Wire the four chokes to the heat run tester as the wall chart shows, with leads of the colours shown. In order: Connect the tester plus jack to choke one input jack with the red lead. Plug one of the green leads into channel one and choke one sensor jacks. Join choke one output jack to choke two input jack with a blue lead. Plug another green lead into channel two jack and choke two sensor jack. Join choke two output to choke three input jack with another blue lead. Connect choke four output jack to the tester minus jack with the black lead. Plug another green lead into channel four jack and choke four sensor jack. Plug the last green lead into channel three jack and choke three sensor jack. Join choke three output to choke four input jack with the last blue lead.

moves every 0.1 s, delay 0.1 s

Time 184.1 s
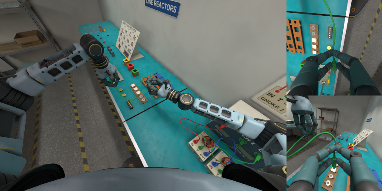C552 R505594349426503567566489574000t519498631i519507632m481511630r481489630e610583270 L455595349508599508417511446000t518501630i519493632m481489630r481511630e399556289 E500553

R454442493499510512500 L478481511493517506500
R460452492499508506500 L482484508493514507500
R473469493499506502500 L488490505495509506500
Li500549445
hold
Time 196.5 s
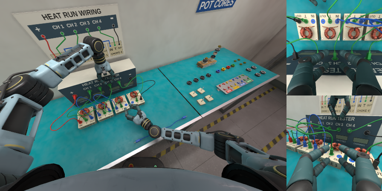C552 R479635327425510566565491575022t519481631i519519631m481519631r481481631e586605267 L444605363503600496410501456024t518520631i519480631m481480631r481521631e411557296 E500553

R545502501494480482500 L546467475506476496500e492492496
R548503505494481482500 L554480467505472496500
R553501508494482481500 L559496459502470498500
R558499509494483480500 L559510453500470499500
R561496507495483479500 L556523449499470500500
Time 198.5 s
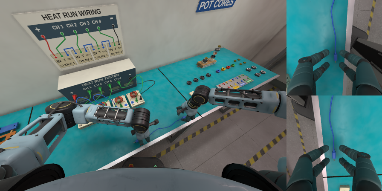C552 R566641318499600501458499591024t519480631i519520631m481520631r481480631e618549274 L499641286499600500543500410024t518520631i519480631m481480631r481521631e423586291 E500553

Re498501505
hold
L499499499
hold
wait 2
R498499499 L498500500
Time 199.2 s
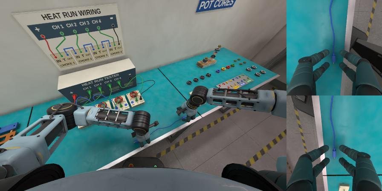C552 R566642318501600500457500590024t519480631i519520631m481520631r481480631e617549275 L499641286499600500543500410024t518520631i519480631m481480631r481521631e423586291 E500553

hold
hold
L498500499
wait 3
R499507499 L499507500
R499515499 L499515500
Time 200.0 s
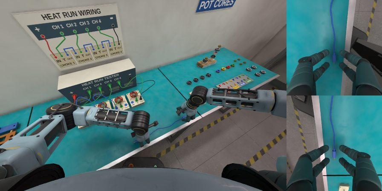C552 R566642318501600501457500590024t519480631i519520631m481520631r481480631e617550275 L498642286499600500543500410024t518520631i519480631m481480631r481521631e423587290 E500553

R499520499 L498520501
R499521499500500501500 L498521501501499499500
R499519499 L498519500
R499516499t500505500i500495500m500495500r500505500 L499516499t500496500i500506500m500505500r500495500
R499510499e498507502 L499511499
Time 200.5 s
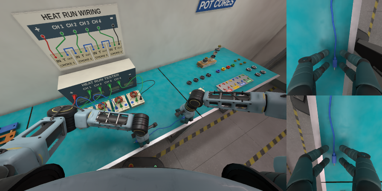C552 R566649318500600500457500590024t519480631i519520631m481520631r481480631e615552277 L498649286500600500544500410024t518520631i519480631m481480631r481521631e422589289 E500553

R499505499t500505500i500495500m500495500r500505500e499505501 Lt500496500r500495500
Rt500505500i500495500m500495500r500505500e499505500 Lt500496500i500506500m500505500r500495500
Rt500505500i500495500m500495500r500505500 Lt500496500i500506500m500505500r500495500
Rt500505500i500495500m500495500r500505500 Lt500496500i500506500r500495500
Rt500505500i500495500m500501500r500501500 Lt500496500i500506500m500499500r500499500
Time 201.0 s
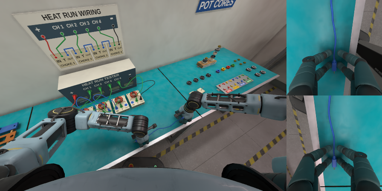C552 R566652318500600500457500590008t519488631i519512631m481513631r481486632e615555278 L498652286500600500544500410008t518513631i519489631m481487631r481514631e422590288 E500553

Rt500505500i500495500m500500499 Lt500496501i500506500m500499500
Rt500505500i500495500m500500499r500500499 Lt500496501i500506500
Rt500505500i500495500 Lt500495500i500506500m500501500
Rt500506500i500494500 Lt500493499i500506499
Rt500505499i500493499 Lt500492499
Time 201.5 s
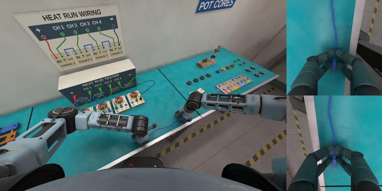C552 R566652318500600500457500590000t519493632i519508632m481514631r481486631e615555278 L498652286500600501544500410000t518510632i519494632m481485631r481514631e422590288 E500553

Rt500517491i500475486m500477489r500524489 Lt500489495i500515492m500513495r500487495
Rt500531478i500457464m500458470r500542470 Lt500474484i500538473m500535479r500465479
Rt500539465i500450441m500451450r500549450 Lt500463470i500550448m500548457r500452457
Ri500450443 Lt500461466i500551440m500549450r500450449
Rt500536469m500452451r500548451 Lt500463468
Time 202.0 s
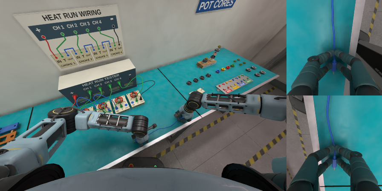C552 R566652318500600500457500590000t519497630i519506632m481511630r481489630e615555277 L498652286500600501544500410000t518505631i519496632m481489631r481511631e422590288 E500553

Lt500464469
R500499499 L500499499
R500490499 L500490499
R499480499 L500480500500501499500
R493473499501501504500 L500473505500506492500
R485473499502503508500 L499472512501511484500
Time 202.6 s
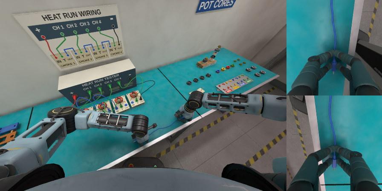C552 R566650318500600500457500590000t519497630i519506632m481511630r481490630e616554276 L498650286501600501544500410000t518504630i519496632m481489631r481510631e422589288 E500553

R479477501504506512500 L500474521505514475500
R474481503505507514500 L500477528508513469500
R471484505506507515500 L500480534512510466500
R470487506507507515500 L498482538515505465500
R470489507508507515500 L493484541517500465500
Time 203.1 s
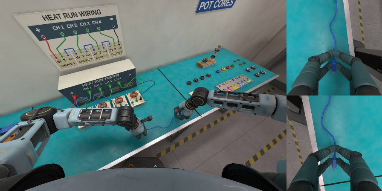C552 R558641319485599506465489593000t519497630i519506632m481511630r481490630e619553272 L500640295534594505528495404000t518504630i519496632m481489631r481510631e405584283 E500553

R469491508508508515500 L487486542518496465500
R467493509508508515500e499501503 L480489539518492465500
R466494509508507515500 L472493534517489466500e467489459
R464495509508507516500 L466496523515487466500
R463496508507507517500 L461499512513486466500
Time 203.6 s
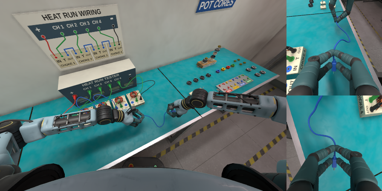C552 R544637324466592520479472594000t519497630i519506632m481511630r481490630e619553272 L495633313572563527533504406000t518504630i519496632m481489631r481510631e388579266 E500553

R461498507506507519500 L459500497510486466500
R460498505506507520500 L459500486508485465500
R459498504505507522500 L462497477507482466500
R460497503503507523500 L466495473505480467500
R463497503501507524500 L472493474504475469500
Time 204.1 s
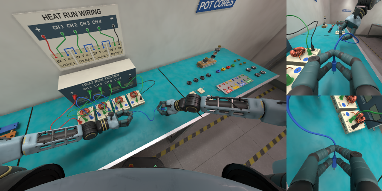C552 R528635327446578532498461592000t519497630i519506632m481511630r481490630e617559275 L480631313584519550552496415000t518504630i519496632m481489631r481510631e381577251 E500553

R467496504500507524500 L477492478504472473500
R472495505500507524500 L484493484502467478500
R477494506500508524500 L489495491500464483500
R483492508500509523500 L495500499497462489500
R489492511500510522500 L501504505494461495500e529542484
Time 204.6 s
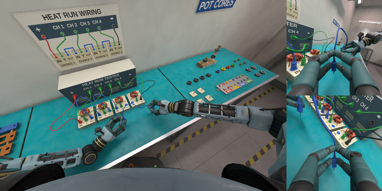C552 R513633330427556538520464591000t519497630i519506632m481511630r481490630e614570275 L471627306559488580577477440000t518504630i519496632m481489631r481510631e384584241 E500553

R494491515500511521500 L507508513491461500500
R498491518501511521500 L513510520488462504500
R501491520502512520500 L517512528488463507500
R502491520503513519500 L519513535488463509500
R503492519503513517500 L517511540490463510500
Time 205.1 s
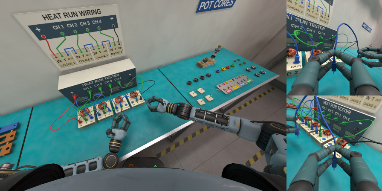C552 R510628337419530551545475586000t519497630i519506632m481511630r481490630e611586265 L472630315503498600597475496000t518504630i519496632m481489631r481510631e406608236 E500553

R503493518504514516500 L515509541493462510500e588536520
R501494516504513515500 L513505538496462510500
R499496514503513514500 L511502533499464510500
R496497513503515514500 L504500529501472509500
R493498511503516514500 L496500527501481506500
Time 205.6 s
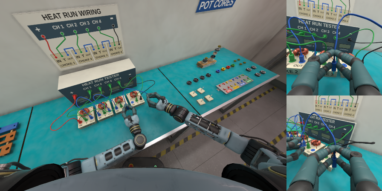C552 R510625344424512564562483577000t519497630i519506632m481511630r481490630e604598257 L475633330456500590589488544000t518504630i519496632m481489631r481510631e434617243 E500553

R490500509502517514500 L488501526501490503500
R489500506501517513500 L483502524
R491501503500512509500 L487502516
R495501501500507505500
hold
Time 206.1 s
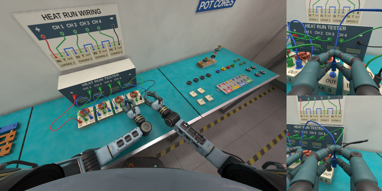C552 R507624348439497579579495561000t519497630i519506632m481511630r481490630e586613244 L471633340441496581581493559000t518504630i519496632m481489631r481510631e444617251 E500553

L500500500
hold
hold
hold
hold
hold
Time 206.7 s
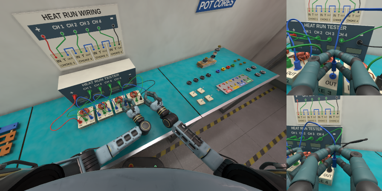C552 R507624349441496580581496559000t519497630i519506632m481511630r481490630e583614243 L471633341441497581581493558000t518504630i519496632m481489631r481510631e444616252 E500553

hold
L500501499499500501500
L499503499498500501500
L499505499497500501500
L499506499
L499506500
L499506500
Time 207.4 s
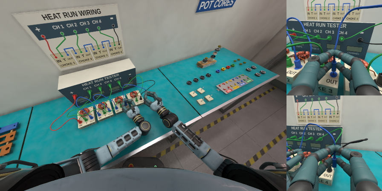C552 R507624349441496580581496559000t519497630i519506632m481511630r481490630e583614243 L470635341441498581581495559000t518504630i519496632m481489631r481510631e444617251 E500553

L499507500
L499507499
L499508499
L499508500
L499509500
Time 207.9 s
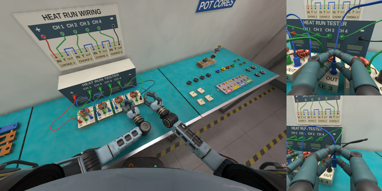C552 R506624349441496580581496559000t519497630i519506632m481511630r481490630e583614244 L470638341441498581581495559000t518504630i519496632m481489631r481510631e445616252 E500553

L498511500
L498512500e500499504
L498510500
hold
hold
